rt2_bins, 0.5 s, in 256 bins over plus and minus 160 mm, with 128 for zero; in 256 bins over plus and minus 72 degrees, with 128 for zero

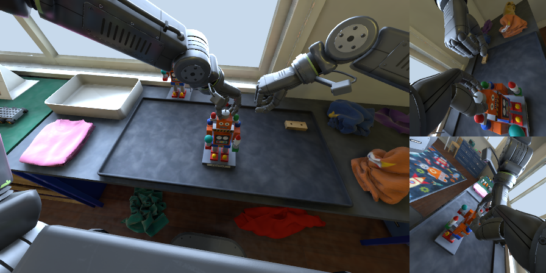R 457 -96 269, 0 9 -100, -2 100 9, 0, tips 29 55 86, 17 35 53, 4 34 53, -8 31 50, -18 32 46. L 460 -5 242, -1 1 -100, -66 75 1, 27, tips 13 -20 104, 20 -60 105, 5 -60 105, -9 -35 48, -18 -34 44. Base. Camera 128 11 554, 61 9 -79, 14 -99 0

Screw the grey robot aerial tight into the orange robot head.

0 128 128 128 128 128 128 255 128 128 128 128 128 128 128 128 128 128 128 128 128 128 128 129 128 128 129 128 227 177 128 125 128 128 132 128 127 127 128 128 127 132 129 128 130 128 128 128
